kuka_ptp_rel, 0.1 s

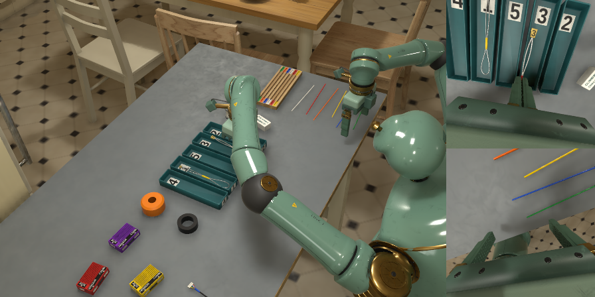R joints 151 52 -93 118 -105 124 -156, 504 -219 51, 0 0 -100, 0 -100 0, 110. L joints 143 12 -94 60 148 -124 97, 701 94 71, 9 2 -100, 11 -99 -1, 1. Torso joints 30. Camera 52 844 1032, 49 -52 -70, -76 -64 -6

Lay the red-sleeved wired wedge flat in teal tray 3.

R: PTP_REL {A1 0.03, A2 -0.10, A3 0.05, A4 0.03, A5 0.03, A6 0.03, A7 0.11}
L: PTP_REL {A1 -0.80, A2 -3.51, A3 0.53, A4 -7.44, A5 -1.66, A6 -0.09, A7 -3.29}
L: GRIP(0.2)
